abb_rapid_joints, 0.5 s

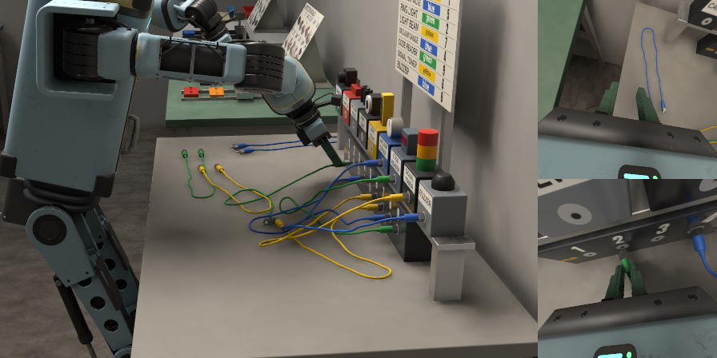R joints 100 6 -110 82 -128 66 91, 568 14 54, 55 0 -84, 1 -100 1, 12. L joints 114 102 -101 141 -116 65 45, 366 416 196, 57 1 -82, 2 -100 0, 33. Torso joints 487. Base. Camera 247 -1784 649, 8 94 -33, 100 -9 0
T_ROB_R: MoveAbsJ [99.6,5.8,-110.2,81.6,-128.3,65.6,90.6], vmax, fine, tool0;
T_ROB_R: g_MoveTo 12.4;
T_ROB_L: MoveAbsJ [114.0,102.0,-100.9,140.7,-116.3,64.6,45.3], vmax, fine, tool0;
T_ROB_L: g_MoveTo 32.8;
Set_torso [487.5];
Set_base [0.0,0.0,0.0];

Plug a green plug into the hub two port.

T_ROB_R: MoveAbsJ [99.5,5.6,-110.0,79.9,-127.9,65.0,89.2], vmax, fine, tool0;
T_ROB_R: g_MoveTo 0.0;
T_ROB_L: MoveAbsJ [113.9,101.9,-100.9,140.6,-116.3,64.6,45.3], vmax, fine, tool0;
Set_base [-0.1,0.0,0.0];
